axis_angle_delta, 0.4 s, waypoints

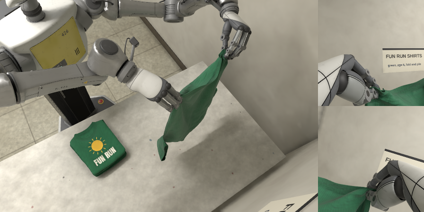R 675 2 573, 51 27 -81, 86 -16 49, 0, tips 20 55 130, 25 65 137, 5 58 134, -11 54 132. L 720 259 574, 23 -76 -61, -81 20 -55, 0, tips 17 -43 135, 26 -57 136, 5 -53 136, -12 -51 132. Base. Camera 817 -301 1165, -25 39 -89, 81 58 3

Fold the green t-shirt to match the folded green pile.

right position: 0.1 0.0 0.0; rotation: 0.85 -0.48 0.21 0.2; thumb: 0.2 2.5 -1.5; index: -0.5 -2.8 -1.3; middle: 0.0 -0.8 -0.5; ring: 0.0 0.1 0.0
left position: 0.0 0.0 0.0; thumb: 0.6 -4.1 -2.3; index: -0.6 2.5 -1.2; middle: 0.0 1.4 -0.8; ring: 0.0 0.0 0.0
base: 0.0 0.0 0.0
